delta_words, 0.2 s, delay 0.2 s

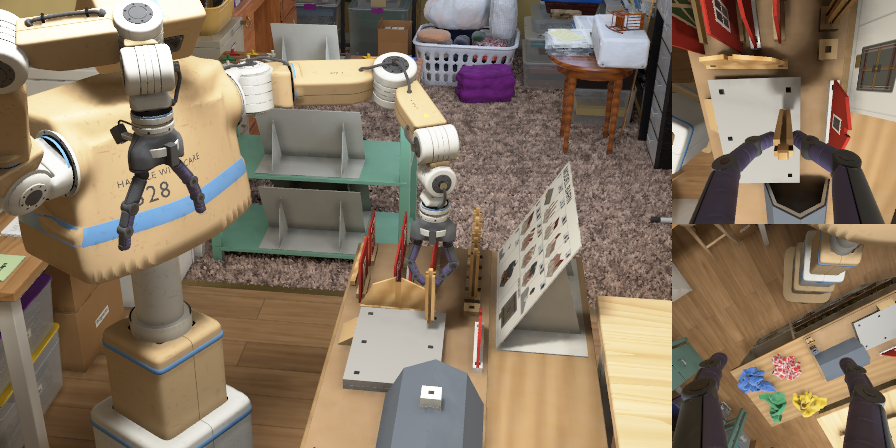R -265 646 1256, 0 100 0, 63 0 77, 126, tips 0 -74 146, 0 74 147. L 183 1023 1711, -2 100 0, 99 2 -15, 13, tips 0 15 145, 0 -15 146. Base. Camera 1181, -1 46 89, 100 1 0

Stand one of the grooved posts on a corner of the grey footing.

R right 0 tipaway 0 L left 69 near 67 tipaway 0 close 13t500489496i500516494 B500500500
